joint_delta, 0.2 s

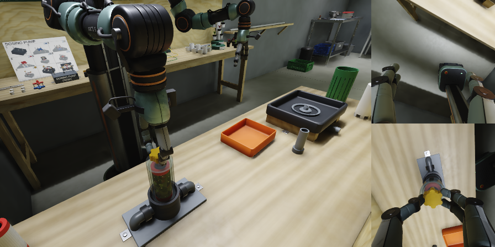R joints 37 23 51 19 -90 -162, 578 -454 190, 0 0 -100, -85 53 0, 27, tips 0 -22 145, 12 22 146, -12 21 146. L joints 19 15 85 14 -105 89, 517 334 204, 0 0 -100, 0 -100 0, 126, tips 0 75 145, 12 -74 147, -12 -74 147. Torso joints 901. Base. Camera 794 -697 455, -44 73 -52, 86 50 -3

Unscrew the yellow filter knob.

R500501502502496471485t500528487i500478491m500478491 L499500501501500500500 B500500500
